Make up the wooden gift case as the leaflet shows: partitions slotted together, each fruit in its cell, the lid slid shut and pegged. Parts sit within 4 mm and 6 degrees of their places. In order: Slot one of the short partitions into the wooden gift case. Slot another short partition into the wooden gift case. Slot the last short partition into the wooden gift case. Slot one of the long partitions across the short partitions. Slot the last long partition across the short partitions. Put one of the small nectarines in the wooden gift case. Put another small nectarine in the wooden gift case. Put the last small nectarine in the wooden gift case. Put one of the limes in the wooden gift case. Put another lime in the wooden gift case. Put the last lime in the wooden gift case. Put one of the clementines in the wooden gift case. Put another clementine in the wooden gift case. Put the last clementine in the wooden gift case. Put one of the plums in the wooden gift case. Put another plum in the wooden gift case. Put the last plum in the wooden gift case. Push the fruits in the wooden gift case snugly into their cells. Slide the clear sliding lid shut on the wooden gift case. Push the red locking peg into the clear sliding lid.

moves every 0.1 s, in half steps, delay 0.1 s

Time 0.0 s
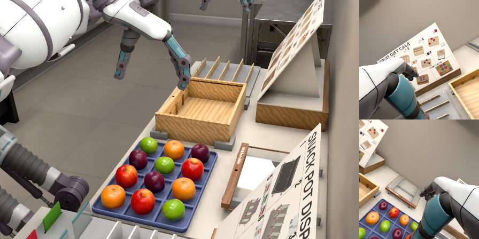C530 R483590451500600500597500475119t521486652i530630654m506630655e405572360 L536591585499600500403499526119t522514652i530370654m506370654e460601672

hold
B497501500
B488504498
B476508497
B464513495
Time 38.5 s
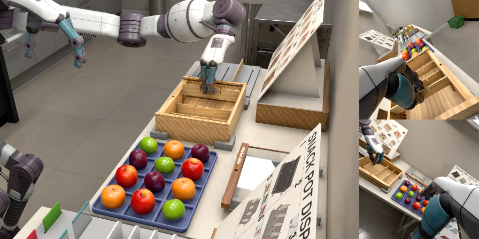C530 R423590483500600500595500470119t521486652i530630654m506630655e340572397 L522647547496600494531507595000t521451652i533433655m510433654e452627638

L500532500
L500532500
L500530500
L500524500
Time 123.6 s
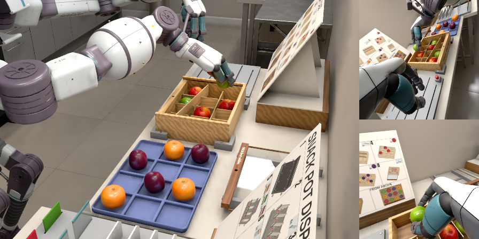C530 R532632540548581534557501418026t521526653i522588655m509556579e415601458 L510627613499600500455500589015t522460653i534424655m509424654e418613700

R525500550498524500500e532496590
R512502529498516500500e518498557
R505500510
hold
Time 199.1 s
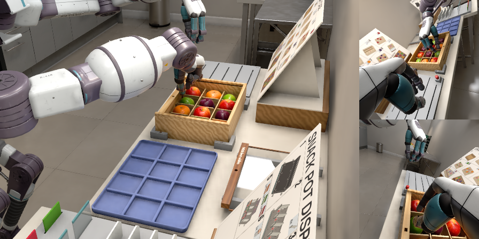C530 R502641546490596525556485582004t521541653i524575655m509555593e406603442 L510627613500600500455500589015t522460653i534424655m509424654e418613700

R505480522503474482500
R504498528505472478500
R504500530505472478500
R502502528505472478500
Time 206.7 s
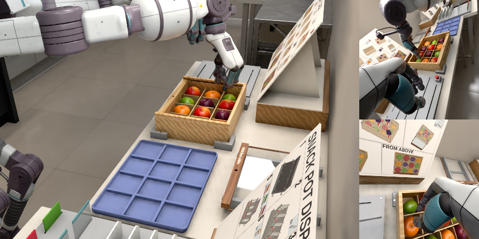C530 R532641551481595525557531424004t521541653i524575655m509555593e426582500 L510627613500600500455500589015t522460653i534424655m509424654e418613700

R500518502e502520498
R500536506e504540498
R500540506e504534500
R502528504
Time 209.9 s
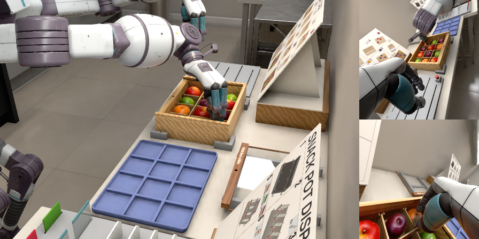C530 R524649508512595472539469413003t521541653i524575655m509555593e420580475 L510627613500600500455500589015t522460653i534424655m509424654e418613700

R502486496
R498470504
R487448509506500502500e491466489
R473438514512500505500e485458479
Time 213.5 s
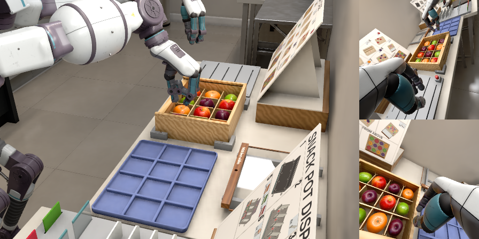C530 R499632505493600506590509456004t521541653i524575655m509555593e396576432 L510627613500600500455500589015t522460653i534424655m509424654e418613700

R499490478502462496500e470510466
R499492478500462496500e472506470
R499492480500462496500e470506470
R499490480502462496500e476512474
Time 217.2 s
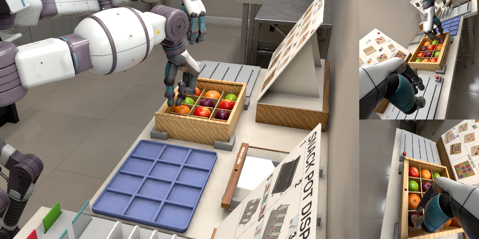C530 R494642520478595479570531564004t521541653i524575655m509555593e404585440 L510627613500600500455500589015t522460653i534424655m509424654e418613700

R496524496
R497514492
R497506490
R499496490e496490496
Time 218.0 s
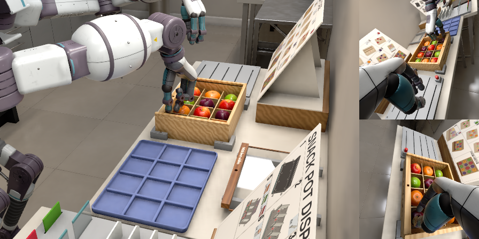C530 R493644519477595479570531565004t521541653i524575655m509555593e403586438 L510627613500600500455500589015t522460653i534424655m509424654e418613700

R518468553526490494500e506516506
R520490559533488492500
R520500561533488492500
R520506563533488492500
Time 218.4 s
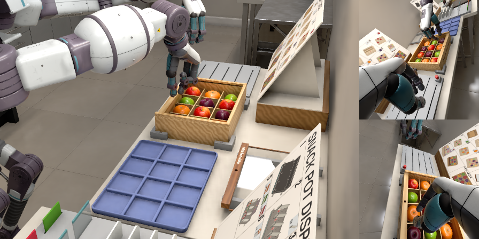C530 R497636529482598493567518572004t521541653i524575655m509555593e404588440 L510627613500600500455500589015t522460653i534424655m509424654e418613700

R520506563535488492500
R520510561535488492500e509562515
R516516557531488492500e509558517
R509526541520492495500
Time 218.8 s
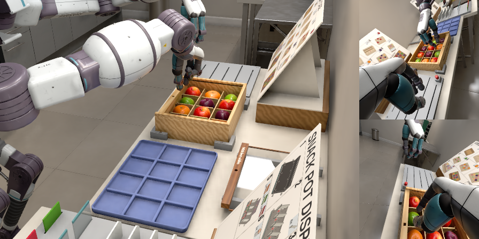C530 R501637543486598515560496580004t521541653i524575655m509555593e407600444 L510627613500600500455500589015t522460653i534424655m509424654e418613700

R505532522512496497500
R501520510506500498500
hold
R500500500
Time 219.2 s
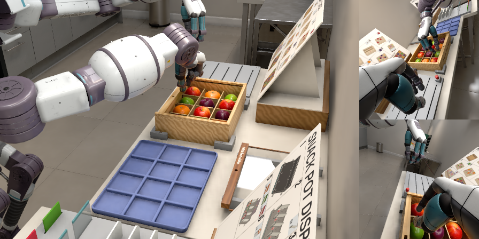C530 R503642550488596525557486581004t521541653i524575655m509555593e408608446 L510627613500600500455500589015t522460653i534424655m509424654e418614700

hold
hold
R500500500
R498508502
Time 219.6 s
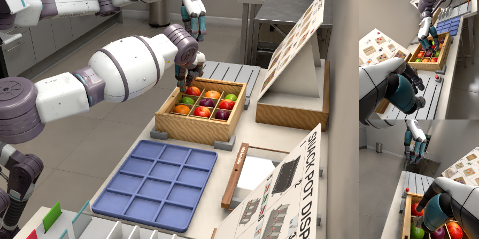C530 R503642550488596525557486581004t521541653i524575655m509555593e408608446 L510627613500600500455500589015t522460653i534424655m509424654e418614700

R494526506
R492536505
R496532504
R502520498
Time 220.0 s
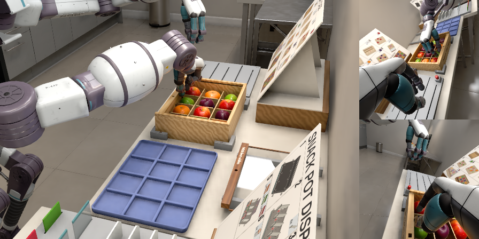C530 R502647551488596525557486581003t520541653i524575655m509555593e407611445 L510627613500600500455500589015t522460653i534424655m509424654e418614700

R508512497t501499501
R508504495t501498501
R506490494t499497501e500486498
R506466494500500498500
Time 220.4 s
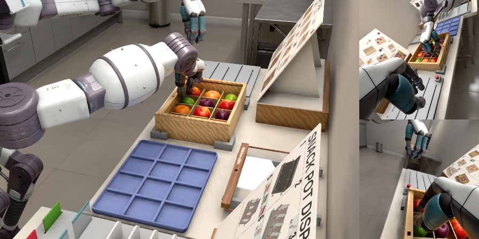C530 R503648550488596525557486581002t523543653i524575655m509555593e407612446 L510627613500600500455500589015t522460653i534424655m509424654e418614700

R504438496500496496500
R502438502503488490500
R501462512503478482500
R501488518505472478500
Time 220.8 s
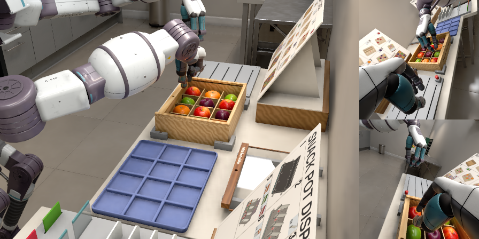C530 R504637550492596525552482584004t522541653i524575655m509555593e408608446 L510626613500600500455500589015t522460653i534424655m509424654e418613700

R501498522505472478500e507522515
R501502522505472478500e507520517
R501502522505472478500
R501512518503478482500
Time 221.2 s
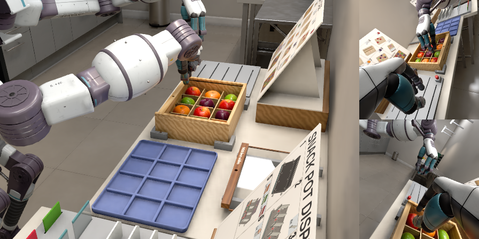C530 R504636554502596528529472592004t522541653i524575655m509555593e409612449 L510627613500600500455500589015t522460653i534424655m509424654e418614700

R501528514503486490500
R501526508
R500516504500498500500
hold
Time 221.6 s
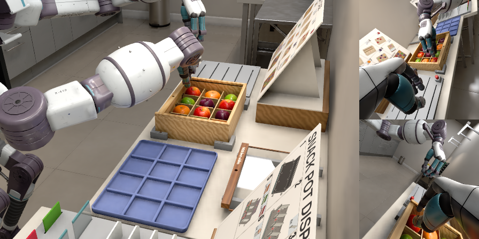C530 R505641557506595530519469593004t522541653i524575655m509555593e410618452 L510627613500600500455500589015t522460653i534424655m509424654e418613700

hold
hold
R498520502
R498536506
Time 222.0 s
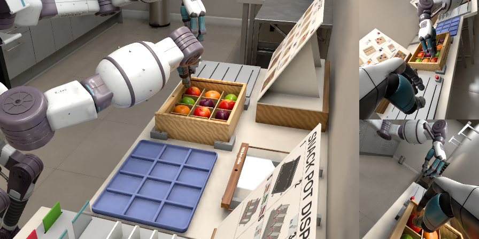C530 R504641557506595530519469593004t522541653i524575655m509555593e410618452 L510627613500600500455500589015t522460653i534424655m509424654e418613700

R497536508
R501524508
R505514508
R507506509e505496508
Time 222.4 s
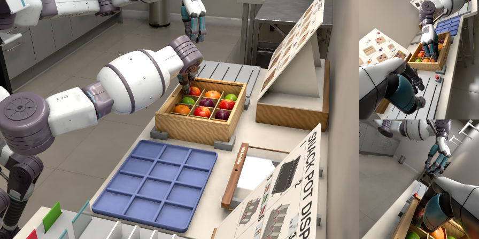C530 R504647559506595530519469593003t522541653i524575655m509555593e409621453 L510627613500600500455500589015t522460653i534424655m509424654e418613700

R506492504e506488502
R504474498t500501500e504482498
R507450490500504500500e501472492
R515434485500510500500e501462490
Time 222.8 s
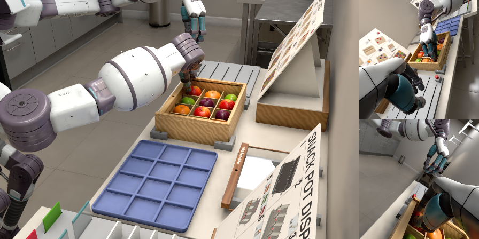C530 R506644559506595530519469593004t522541653i524575655m509555593e411620454 L510627613500600500455500589015t522460653i534424655m509424654e418614700

R536450478500522498500e501466490
R556480478500532500500e500476494
R568500477500538500500e500478496
R568504479500540500500
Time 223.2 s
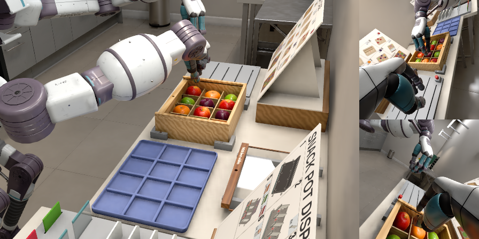C530 R514636555511595528535470588003t522542653i524575655m509555593e411613452 L510627613500600500455500589015t522460653i534424655m509424654e418613700

R568502479500540498500
R566502478500540498500
R566506478498538498500e507470509
R561514480498536498500
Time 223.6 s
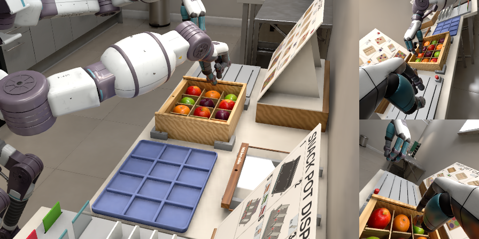C530 R529636550518595525559470575003t522542653i524575655m509555593e412608454 L510627613500600500455500589015t522460653i534424655m509424654e418613700

R545524489498526496500
R526532496500514498500
R512522499500506498500
hold
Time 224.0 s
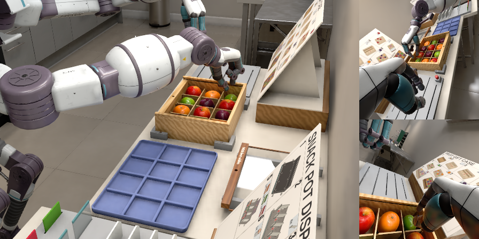C530 R537641548522595521570470565003t522542653i524575655m509555593e414606456 L510627613500600500455500589015t522460653i534424655m509424654e418614700

hold
hold
R500520504
R500538506
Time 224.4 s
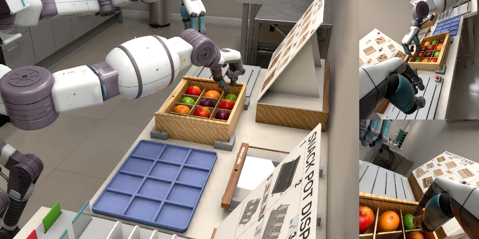C530 R538641548523595521570469564003t522542653i524575655m509555593e414606456 L510627613500600500455500589015t522460653i534424655m509424654e418613700

R502540506
R504524504500502500500
R504512506e504498506
R504502506
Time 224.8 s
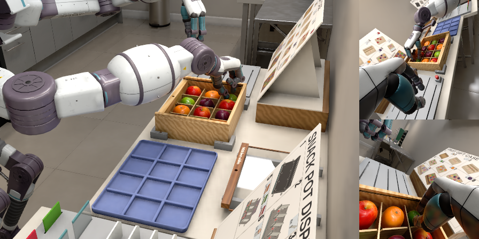C530 R538648549523595521570469564003t522542653i524575655m509555593e414610457 L510627613500600500455500589015t522460653i534424655m509424654e418614700

R504486502
R498470496t500499500
R489446481
R476432466498500502500e486458465
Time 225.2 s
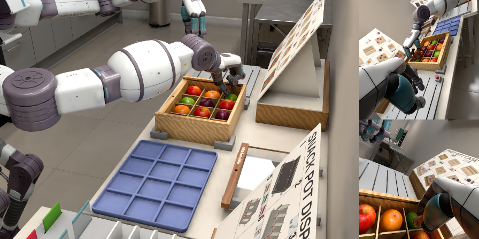C530 R538644549523595521570469564003t521541653i524575655m509555593e414608458 L510627613500600500455500589015t522460653i534424655m509424654e418613700

R462442445494500506500e473456448
R451464425491498509500e464468437
R446478412493498512500e460478433
R446480410493500512500e458478435
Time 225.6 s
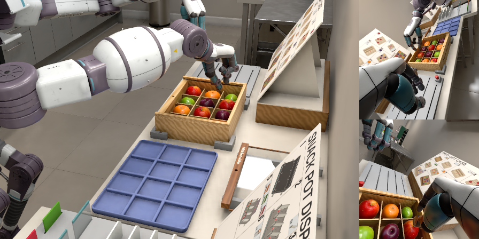C530 R529634536519597516571475565004t521541653i524575655m509555593e409600448 L510627613500600500455500589015t522460653i534424655m509424654e418613700

R446480412491500511500e456478439
R444480412491498511500e456478443
R444480412491498511500e457480447
R446482412491500511500e455480449
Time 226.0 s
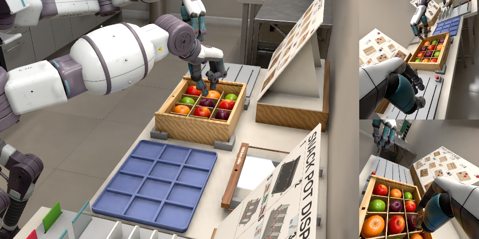C530 R518630517513599510573484567004t521541653i524575655m509555593e400596434 L510627613500600500455500589015t522460653i534424655m509424654e418613700

R446482412491500513500e455480453
R446480412491500513500e453480455
R446480414491498511500e457482459
R449484420491498511500e456484463
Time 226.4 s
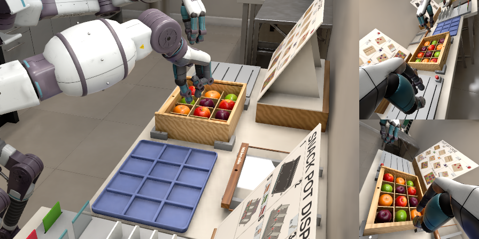C530 R506626499505600504574493567004t521541653i524575655m509555593e390592423 L510627613500600500455500589015t522460653i534424655m509424654e418614700

R462486437493500510500e468486474
R475490458e479492483
R487498481498500504500e489496491
hold
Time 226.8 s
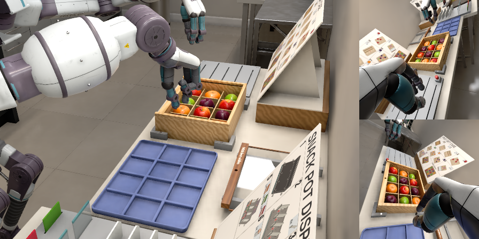C530 R498623487501600500574499568004t521541653i524575655m509555593e382589416 L510627613500600500455500589015t522460653i534424655m509424654e418614700

R500500500
hold
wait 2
Rt500499500i500503500
Rt499488502i500516503m499501513
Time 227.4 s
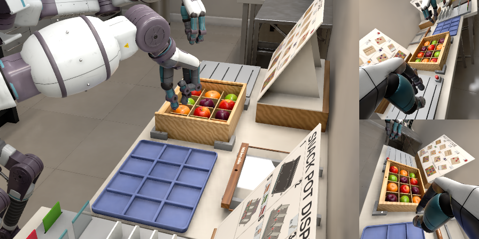C530 R498623486500600500574500568004t521541653i524575655m509555593e382589416 L510627613500600500455500589015t522460653i534424655m509424654e418614700

Rt499469503i503527503m498513538
Rt500458500i505539500m499548556
Rt501459497i507530499m501571546
Ri507523497m502562522
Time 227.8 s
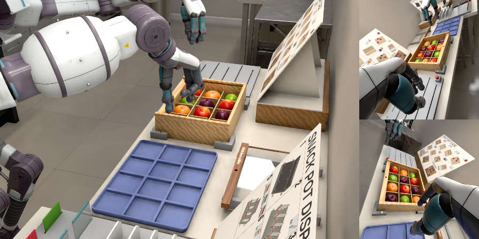C530 R498623486500600500574500568051t520514656i526602658m507568632e382589416 L510627613500600500455500589015t522460653i534424655m509424654e418614700

Rt501486497i505512498m502528505
Ri503510497m501511499
hold
Rt499500500i500501500m500501499 Lt500502500i500499500m500499500
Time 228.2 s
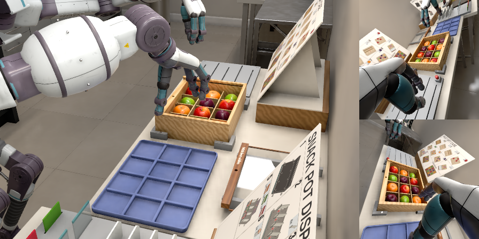C530 R498623486500600500574500568119t522487652i533626655m509626655e382589416 L510627613500600500455500589015t522460653i534424655m509424654e418614700

R504502496500504498500t499504501i500497500m500496500 Lt500504500i500496500m500496500
R511504489500510496500t500508501i500493500m500492500
R517506481500516494500t500510501i500491500m500490500
R524508476501520490500t500510500i500490500m500489500
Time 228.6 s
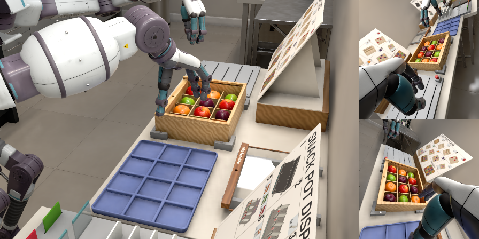C530 R499624485501600500576499565113t521491653i533623655m509625655e381589416 L510627613500600500455500589022t521463653i534421655m509421654e418614700

R528510472501524488500t500510500i500490500m500489500
R530512470501528486500t500511500i500490500m500489500
R530512470501528486500t500511500i501490500m500489500
R530512470501528486500t500511500i501490500m500489500e489500491
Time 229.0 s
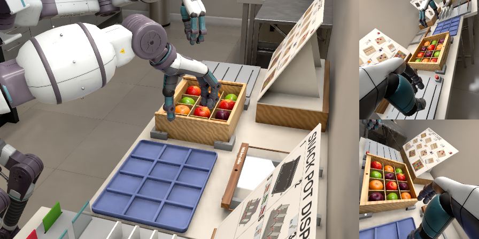C530 R505626480509600500586492551086t522504653i533610655m509611655e379590414 L510627613500600500455500589023t521464653i534420655m509420654e418614700

R530512470501528486500t500511500i500490500m500489500e490496493 L499506486
R530512470501528486500t500510500i500489500m500489500 L496512468
R530512470499528486500t500510500i500489500m500488500 L494522443
R530514468499528486500t500509500i500489500m500488500 L491530427
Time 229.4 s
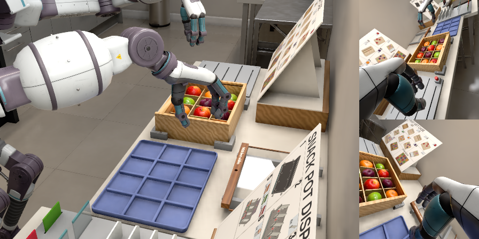C530 R512628474518598498593484533060t522517653i534597655m509597655e377590413 L510628610500600500455500589023t521464653i534420655m509420654e419614699

R532512468501528486500t500509500i500494500m500495500 L489534419
R532514468501528486500t500509500i500494500m500495500 L489532419e526518470
R532512470499528486500t500501499i500497499 L492526435e522512475
R530512472499528486500t500499500m500499500 L495516458
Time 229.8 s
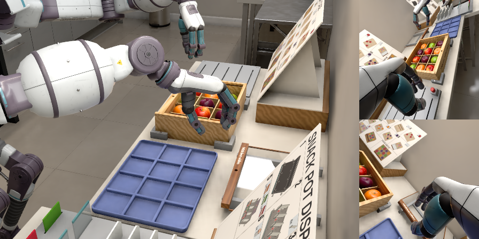C530 R519630467526596495596475513039t521528653i534587655m509587655e378592413 L508634594499600500455500589023t521464653i534420655m509420654e424619692

R530512472499528486500t500501500i500499500m500499500e513514509 L497508478
R532512472499528486500t500502500i500499500m500499499e513514511
R532516470499528486500t500507499i500497500m500496499e517520513
R530522472501528486500t500502500i500499500m500499500e515528513
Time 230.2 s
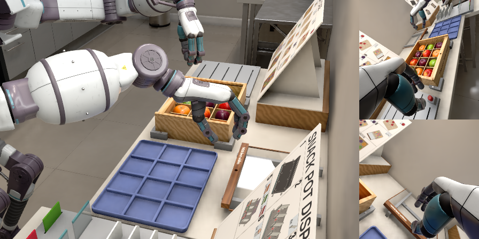C530 R526633461533594489594466494035t522529653i534584655m509585654e380596415 L507637588499600500455500589023t521464653i534420655m509420654e426620690

R528540474501526488500t500502500i500499500e517536515
R525550480499520490500i500502500e515538515 L500500500
R513550487498512494500m500501500e511532511
R504538494i500501500
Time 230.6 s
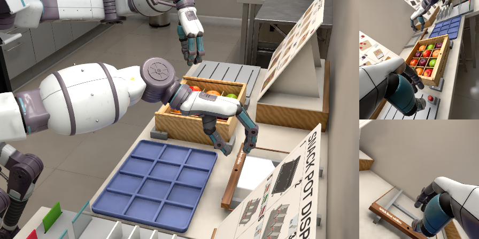C530 R532640455539591484588459477031t521532653i534583654m509584654e384602418 L507637588500600500455500589023t521464653i534420655m509420654e426620690

R500520500498502498500
hold
hold
hold
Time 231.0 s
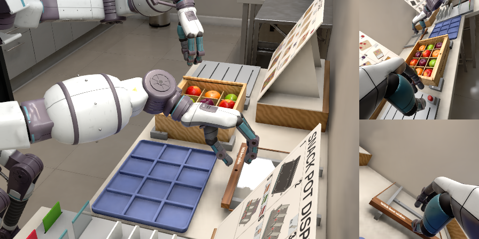C530 R533645454540590482587457475032t521532653i534584654m509584654e384605418 L507637588500600500455500589023t521464653i534420655m509420654e426620690

R498514500
R498530500
R498540500
R498540500
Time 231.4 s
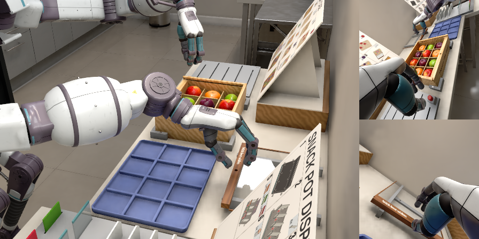C530 R533648454540590482587457475032t521532653i534584654m509584654e384607418 L507637588500600500455500589023t521464653i534420655m509420654e426620690

R498534500e500510500
R498526500
R500512500
hold
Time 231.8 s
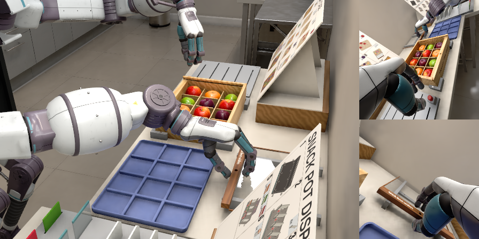C530 R532655454540590482587457475032t521532653i534584654m509584654e384610418 L507637588500600500455500589023t521464653i534420655m509420654e426620690

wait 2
Rt500503500i500497500m500497500
Rt500504500i500496500m500495500
Rt500504500i500495500
Rt500504500i500495500m500495500
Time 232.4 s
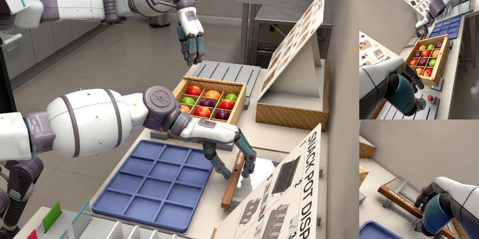C530 R532656454540590482587457475028t522534653i534583655m509582654e384610419 L507637588500600500455500589023t521464653i534420655m509420654e426620690

Ri500495500m500495500
Rt499500500i500494500m500495500
Rt500498500i500494500m500494500
Ri500493499m500494499
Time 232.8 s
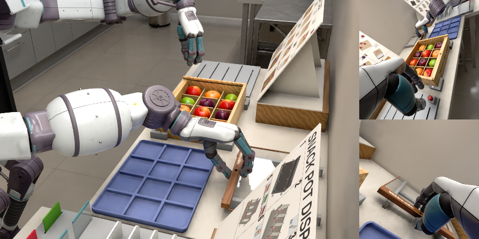C530 R532655454540590482587457475022t522536653i534578655m509578655e384610418 L507637588500600500455500589023t521464653i534420655m509420654e426620690

Ri499492499m500493499
Rt500506499i499495498m500496498
Rt502520495i498490497m499491496
Rt503533489i497485494m498486493
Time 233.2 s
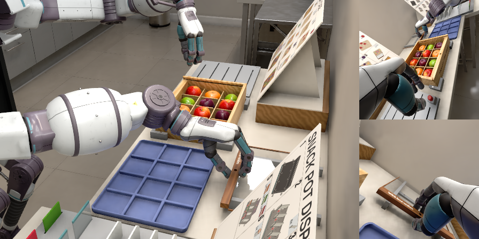C530 R532655454540590482586456475020t521534653i534574655m509574655e384610418 L507637588500600500455500589023t521464653i534420655m509420654e426620690

Rt504535487i497482493m498484492
Rt504534487i497481493m499483492
Ri497480493
hold
R502508500
